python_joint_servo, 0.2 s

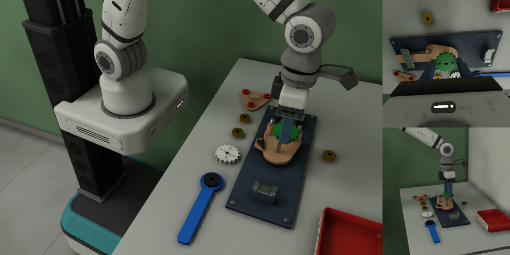R joints 7 18 106 0 57 -14, 544 -62 94, 0 0 -100, 12 -99 0, 54. Torso joints 350. Base. Camera 629 -633 562, -37 66 -65, 88 48 -1
arm.servo_j([0.129, 0.309, 1.845, 0.003, 0.986, -0.250])
arm.gripper.move(0.054)
torso.move(0.350)
base.move(0.000, 0.000, 0.000)

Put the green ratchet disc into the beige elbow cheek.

arm.servo_j([0.144, 0.297, 1.860, -0.002, 0.987, -0.237])
arm.gripper.move(0.044)
